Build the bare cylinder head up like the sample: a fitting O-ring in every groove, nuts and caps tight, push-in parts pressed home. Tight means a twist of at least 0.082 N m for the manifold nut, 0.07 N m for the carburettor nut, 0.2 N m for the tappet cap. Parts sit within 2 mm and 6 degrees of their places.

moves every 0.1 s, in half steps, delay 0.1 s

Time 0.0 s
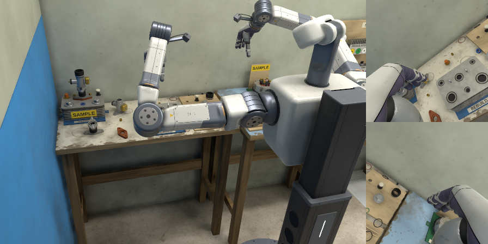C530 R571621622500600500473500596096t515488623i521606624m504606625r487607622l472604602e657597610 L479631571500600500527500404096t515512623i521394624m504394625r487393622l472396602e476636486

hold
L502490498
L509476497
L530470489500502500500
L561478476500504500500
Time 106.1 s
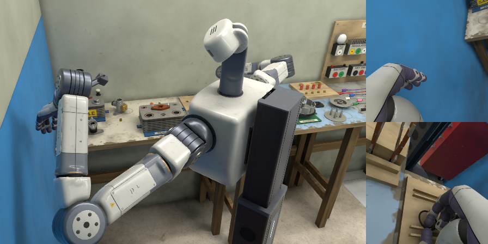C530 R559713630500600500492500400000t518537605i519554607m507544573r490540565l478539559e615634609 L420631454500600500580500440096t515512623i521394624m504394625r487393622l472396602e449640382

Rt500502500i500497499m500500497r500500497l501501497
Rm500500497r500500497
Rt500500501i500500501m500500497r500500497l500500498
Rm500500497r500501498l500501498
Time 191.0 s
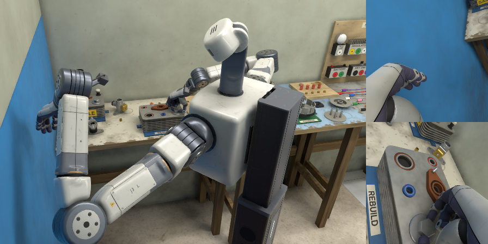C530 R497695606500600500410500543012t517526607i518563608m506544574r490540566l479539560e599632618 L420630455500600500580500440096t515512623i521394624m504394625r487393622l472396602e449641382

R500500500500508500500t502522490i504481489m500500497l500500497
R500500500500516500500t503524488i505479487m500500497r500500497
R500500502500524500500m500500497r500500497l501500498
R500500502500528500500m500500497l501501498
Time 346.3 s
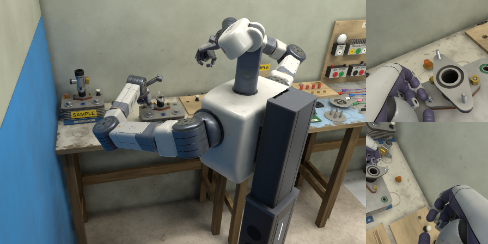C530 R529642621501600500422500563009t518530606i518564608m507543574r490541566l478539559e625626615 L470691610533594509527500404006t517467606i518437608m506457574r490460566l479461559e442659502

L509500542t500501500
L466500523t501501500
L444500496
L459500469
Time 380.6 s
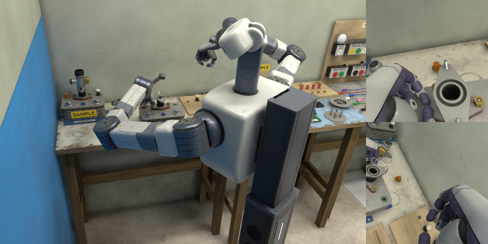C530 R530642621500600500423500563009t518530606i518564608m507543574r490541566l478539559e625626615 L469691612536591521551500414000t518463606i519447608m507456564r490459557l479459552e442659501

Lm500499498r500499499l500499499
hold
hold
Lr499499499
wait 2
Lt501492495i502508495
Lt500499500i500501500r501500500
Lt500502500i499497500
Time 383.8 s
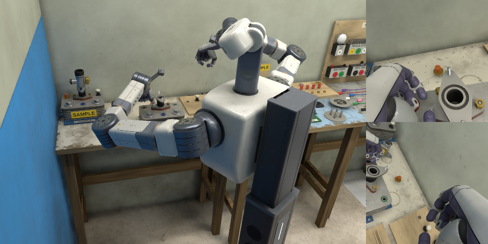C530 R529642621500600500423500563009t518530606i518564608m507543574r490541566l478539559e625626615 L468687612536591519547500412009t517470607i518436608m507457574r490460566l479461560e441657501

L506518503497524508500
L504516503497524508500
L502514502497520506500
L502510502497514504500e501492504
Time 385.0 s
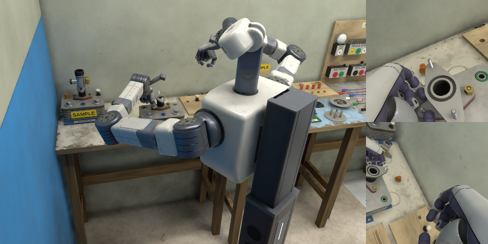C530 R529642621500600500423500563009t518530606i518564608m507543574r490541566l478539559e625626615 L471691613533594509527500404006t518468606i518438607m507457574r490460565l479461559e443656504

L474500510t500501501i500499501m499500501r500500501l500500501
L451500492t500497499i500504499m500500499r500500499l500500499
L461500467t499501501i499499501m500500501r500500501l500500501
L483504455t495501500
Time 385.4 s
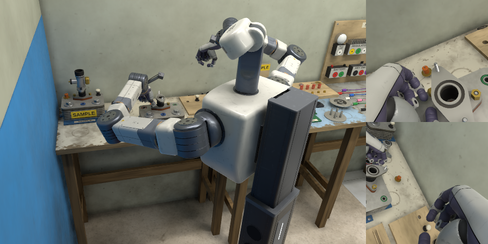C530 R530642621500600500423500563009t518530606i518564608m507543574r490541566l478539559e625626615 L468690614533594509526500403003t523466606i518440607m506457573r490460565l479461559e443655505

L515508470t493504501
L546502502t497502500
L539500531498494500500t500501500
L511500542498486500500
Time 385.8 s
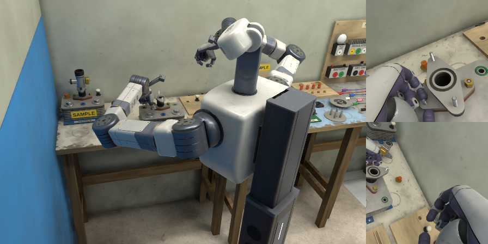C530 R529642621501600500422500563009t518530606i518564608m507543574r490541566l478539559e625626615 L472691612533594509528500404006t517468606i518438608m507457574r490460566l478461560e443657504

L468500523500480500500t501500500
L447500491502480500500t501499500e483494479
L462500463502480500500
L492502454500480500500t496500499i500498500
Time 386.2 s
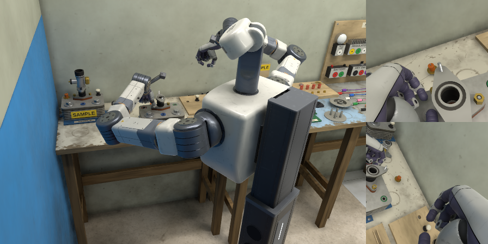C530 R530642621500600500423500563009t518530606i518564608m507543574r490541566l478539559e625626615 L467691614531594513539500408008t522470608i518438608m507457574r490460566l478461560e443656505

L534504481498480498500t497500499
L552502517498480500500t499500500i500501500
L531498542500480502500t500496499i500504499m500500499r500500499l501500499
L493498541500482502500t501491497i501509497m500500497r500500497l501500497
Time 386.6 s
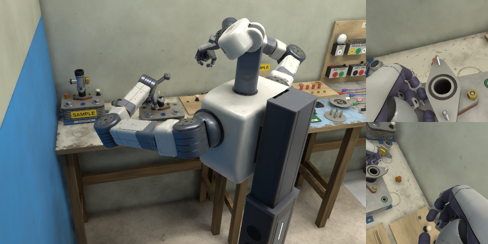C530 R530642621500600500423500563009t518530606i518564608m507543574r490541566l478539559e625626615 L472692613529594518554500416007t516469607i518438608m507457574r490460566l479461560e444657505

L459500513500488500500t503486494i502511494
L450502481t502501501i500498501m500500501r500500501l500500501e479496470
L473502457t500506502l500500502e471500458
L504506454500500500500t497510504e478506464
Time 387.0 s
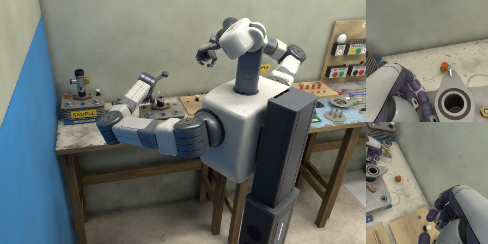C530 R530642621500600500423500563009t518530606i518564608m507543574r490541566l478539559e625626615 L466691613528594519558500419000t520461603i519443606m507457573r490460565l479461559e443656505

L541502487t498505502
L551500523t499501501
L529500546t500499500
L493500543500502500500
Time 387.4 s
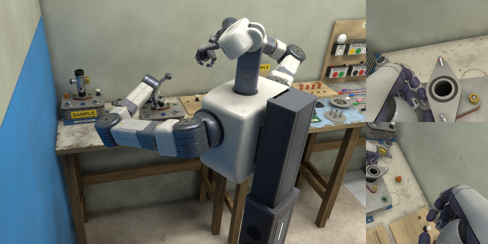C530 R529642621501600500423500563009t518530606i518564608m507543574r490541566l478539559e625626615 L472692612528594520558500418006t517468607i518438608m507457574r490460566l479461560e443657503

L459498515500512500500
L450502485500524500500t503499500
L468500462500528500500
L492500454500528500500t496497499
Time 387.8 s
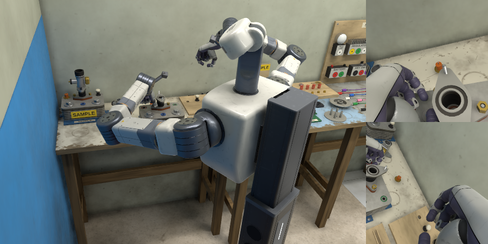C530 R530642621500600500423500563009t518530606i518564608m507543574r490541566l478539559e625626615 L467691612530594515547500412007t521469607i518438608m507457574r490460566l479461560e442656503

L528502476500532498500t496497499e490498486
L551502511500532500500
L540500537500532500500t499500500
L530496550502534498500t500501500
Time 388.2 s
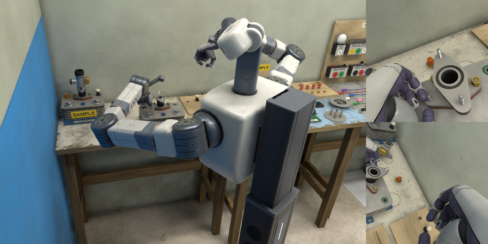C530 R528642621501600500422500563009t518530606i518564608m507543574r490541566l478539559e624626615 L468692609531594510531499405003t517467607i518441606m507457574r490460566l479461560e441656501

L494498537500534502500
L450498508500530502500
L452500473500530498500
L471502456502528500500
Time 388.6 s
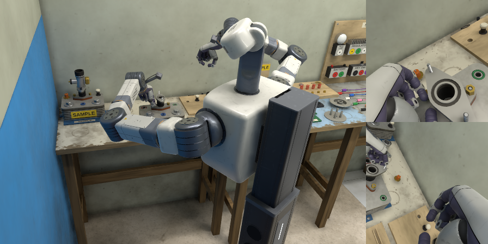C530 R531642621500600500423500563009t518530606i518564608m507543574r490541566l478539559e625626614 L469691615534594502508500400005t522467606i518439608m507457574r490460566l479461560e445655508

L508508465500518500500
L545502485500506500500t497502500i499498500
L533500508500488500500
L501498518500476500500
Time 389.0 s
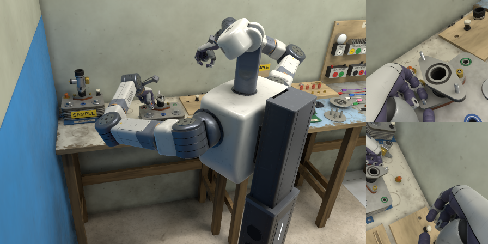C530 R529642621501600500422500563009t518530606i518564608m507543574r490541566l478539559e625626615 L471691610534594500498500400006t517468607i518437608m507457574r490460566l479461560e443657504

L483498515500480500500t500501500
hold
L496502501
hold
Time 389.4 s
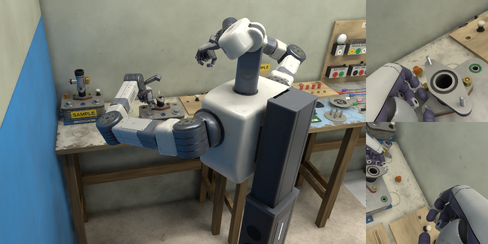C530 R529642621501600500423500563009t518530606i518564608m507543574r490541566l478539559e625626615 L469691612534594503509500400008t517469607i518437608m507457574r490460566l479461560e444656505

hold
hold
L500500500500494500500e494490497
L500500500500488502500e494492497
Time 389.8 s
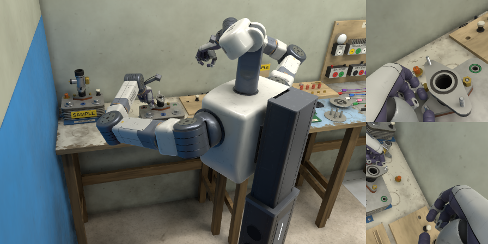C530 R530642621500600500423500563009t518530606i518564608m507543574r490541566l478539559e625626615 L469691612534594503510500400008t517469607i518437608m507457574r490460566l479461560e444656505

L500500498500482502500
L500500498500476502500
L500500500500470502500
L500500500500466502500
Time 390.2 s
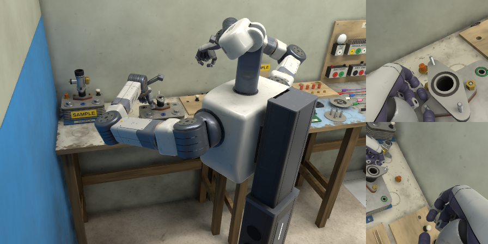C530 R530642621500600500423500563009t518530606i518564608m507543574r490541566l478539559e625626615 L469691612532594509526500404008t517469607i518437608m507457574r490460566l479461560e442655504

L500500498498462502500
L500500498498462500500
L500500500500462500500e501494504
L500500500502464498500
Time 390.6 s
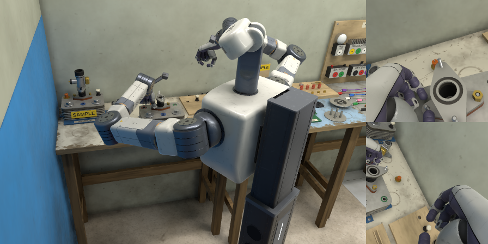C530 R530642621500600500423500563009t518530606i518564608m507543574r490541566l478539559e625626615 L469691612529595515547500412008t517469607i518437608m507457574r490460566l479461560e442655504

L500500500502466498500
L500502498500472498500
L500500498500478500500
L500500500500484500500t500495500i500505500
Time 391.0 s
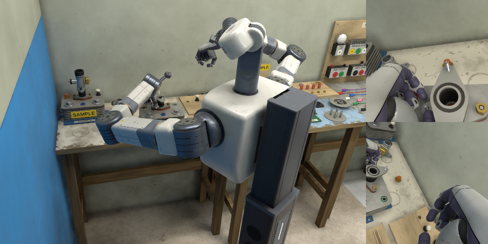C530 R530642621500600500423500563009t518530606i518564608m507543574r490541566l478539559e625626615 L469691612525594523567500426008t517469607i518437608m507457574r490460566l479461560e443656505

hold
Li500505500
Li501505500
Lt501504500i501505500
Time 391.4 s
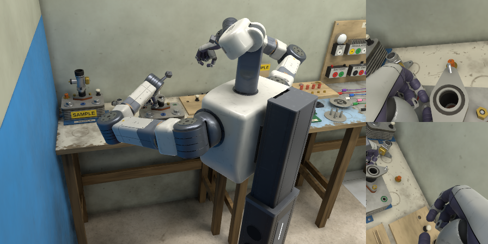C530 R530642621500600500423500563009t518530606i518564608m507543574r490541566l478539559e625626615 L469691612524594524569500428000t517465607i518442608m507457574r490460566l479461560e444656505

L500500500500502500500i501505500
L500500500500504500500t500501499i500501499
L498500500500516498500t500495498i500503498m500500499r500500499l500500499
L498500500500530498500t501488495i502508494m500500497r500500497l500500497
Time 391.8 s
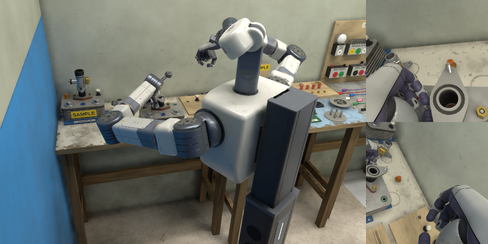C530 R529642621500600500423500563009t518530606i518564608m507543574r490541566l478539559e625626615 L469691612525594523568500426001t518467606i519446608m507457574r490460566l479461560e444656505

L498500502500538500500t502484492i503513491
L500500502500536500500t501486492i502513491m500500497r500500497
L498498502500524500500t502485492i501514491m500500497r500500497l501499498
L496500499m500500497l501499498
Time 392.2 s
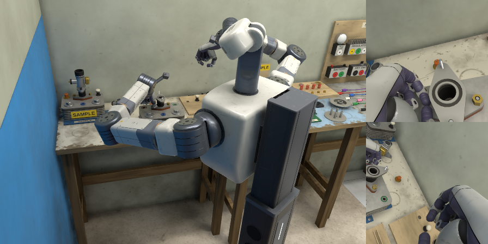C530 R530642621500600500423500563009t518530606i518564608m507543574r490541566l478539559e625626615 L470691612530594516548500412000t517462605i520451605m507457570r490460563l479461557e442655504

Lt502485493i502512493m500500497r500500497l501499498
Lt502487494i502510494m500500497r500500497l500500498
Lt501490496i501508496m500500497l500500498
Lt501492497i501506497m500499498r500499499l500499498
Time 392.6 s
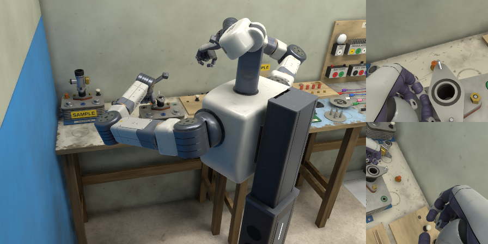C530 R530642621500600500423500563009t518530606i518564608m507543574r490541566l478539559e625626615 L470691612530594516546500411000t518461606i520451607m507456566r490460559l479460554e442655503

Lt500496498i500503498m500499500r499498500l500499500
Lt500496498m500500503r499499502l500500502
Lr500500503
L498500500500500500500m500500503l500501502
